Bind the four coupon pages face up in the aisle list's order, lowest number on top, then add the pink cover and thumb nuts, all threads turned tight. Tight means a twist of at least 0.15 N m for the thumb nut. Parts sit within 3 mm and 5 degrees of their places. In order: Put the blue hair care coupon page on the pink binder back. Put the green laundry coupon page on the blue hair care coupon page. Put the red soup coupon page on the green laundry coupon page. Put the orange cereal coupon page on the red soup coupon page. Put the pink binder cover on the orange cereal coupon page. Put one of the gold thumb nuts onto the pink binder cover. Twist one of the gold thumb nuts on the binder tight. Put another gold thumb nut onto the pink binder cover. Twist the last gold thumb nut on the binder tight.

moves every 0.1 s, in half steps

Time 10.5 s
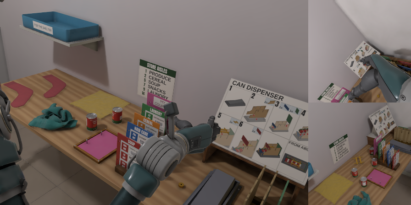C528 R534593409498517599600500502096t515488623i521606624m504606625r487607622l472604602e461641322

R496498501
hold
Ri501500500r500489501l500498501
Ri502500500m501500500r500458494l502476507
Rm502500500r502436467l506446496
Rm502500500r503448447l507438468
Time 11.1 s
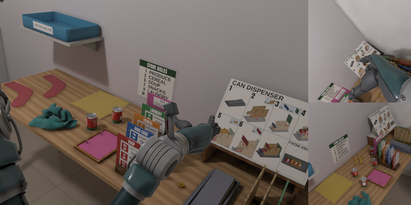C528 R534593409498517599600500502096t515488623i523605624m505606625r488564614l474578609e461641322

Ri501500500r502475456l504461454
Rl502488462
Rl500500484
Rr500501495l501500495
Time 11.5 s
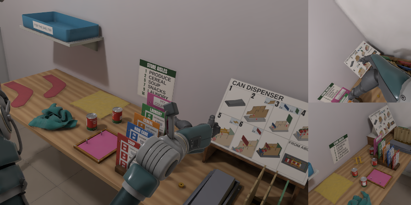C528 R534593409498517599600500502096t515488623i524605624m506606625r490539571l479539562e461641322

B500502500
B500507501
Rl500501499 B500514503
B499522505
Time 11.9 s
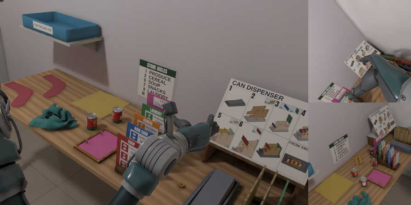C528 R533593411498517599600500503096t515488623i524605624m506606625r490540567l479539560e460641324

B499529506
R494498505 B499535507
B498541508
B498547510
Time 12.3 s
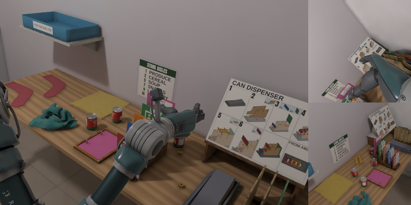C528 R525593427495517598600500505096t515488623i524605624m506606625r490540566l479539560e454641338

B498553510
B498557511
B497561512
B497565513
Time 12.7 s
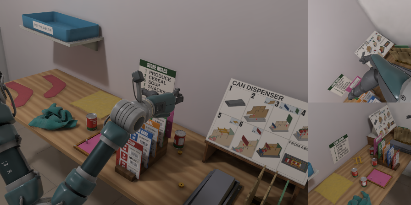C528 R511593452492517598600500508096t515488623i524605624m506606625r490540566l479539560e443641361

B497568514
B497571514
B497572515
B497573515
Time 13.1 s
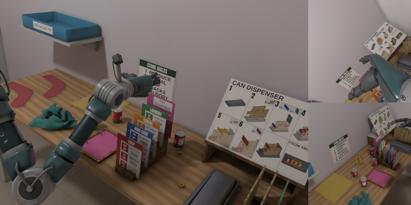C528 R492593483488517598599500512096t515488623i524605624m506606625r490540566l479539560e428641389

B497574515
B497574514
B497572514
B497570514
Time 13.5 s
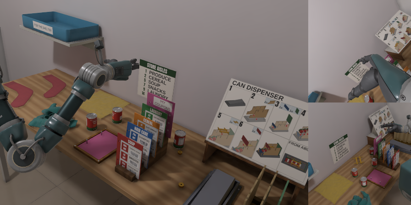C528 R471593514484517597599500516096t515488623i524605624m506606625r490540566l479539560e411641417

B497568514
B498565513
B498561513
B498557512
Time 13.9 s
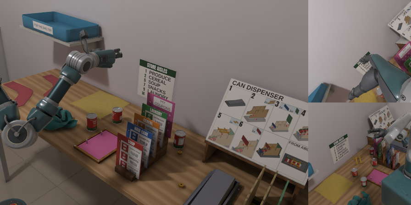C528 R452593541480517597598500520096t515488623i524605624m506606625r490540566l479539560e396641442

B497552510
B498547509
B498541508
B499535507
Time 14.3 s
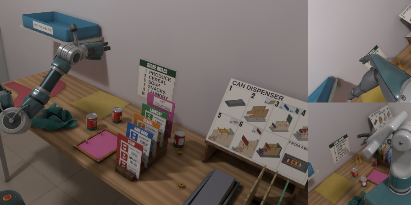C528 R436593561477517596597500523096t515488623i524605624m506606625r490540566l479539560e383641460

B499528505
B500521504
B500514503
B500508502
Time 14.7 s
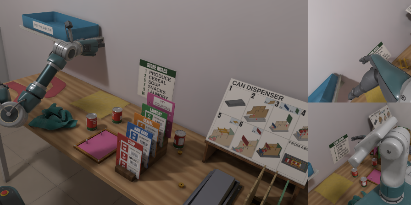C528 R429593570476517596597500524096t515488623i524605624m506606625r490540566l479539560e377641468

hold
hold
hold
hold
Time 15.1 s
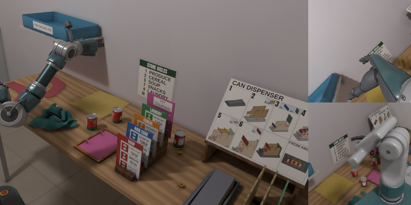C528 R429593570476517596597500524096t515488623i524605624m506606625r490540566l479539560e377641469

R491494510505498504500
R484488518512496510500e501500502
R478482525519492514500e504496501
R474474530525488520500e507498506
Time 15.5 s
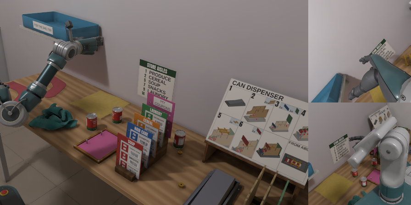C528 R426591573472508596596503528096t515488623i524605624m506606625r490540566l479539560e377641470

R468468536531486528500e507498511
R465460542537482538500e509498513
R462456543541478545500e510498515
R462454543545476553500e511498518
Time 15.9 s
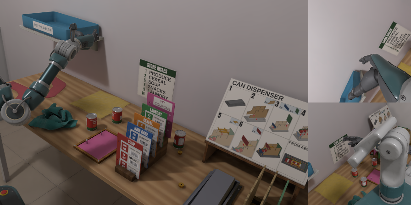C528 R419582582462474589588519543096t515488623i524605624m506606625r490540566l479539560e379641473

R467456540548476562500e511498518
R475458536550472571500e511498520
R484464533549470579500e512496522
R495474532549470588500e513496525
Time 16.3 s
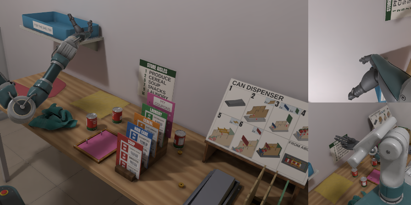C528 R415571588472428563561537570096t515488623i524605624m506606625r490540566l479539560e382640478

R507492533547470595500e513496525
R517512534546470599500e515496527
R523532534542472604500e514496529
R529556536539476608500e512494529
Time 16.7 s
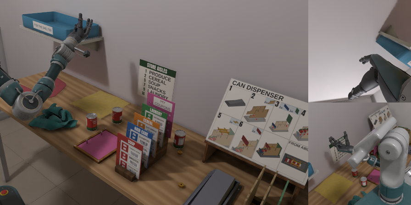C528 R421573595524409533513537592096t515488623i524605624m506606625r490540566l479539560e386639483

R531582536536482609500e513490527
R527606537533488608500e515488527
R519628533528494609500e517486526
R509646526526500610500e518484522
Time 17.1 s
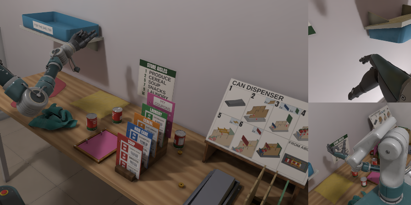C528 R430596602582447519483509598096t515488623i524605624m506606625r490540566l479539560e388637489

R498658514522508607500e519480520
R487662500518516601500e520478518
R477658485514524594500e520478516
R471648471511530583500e519478514
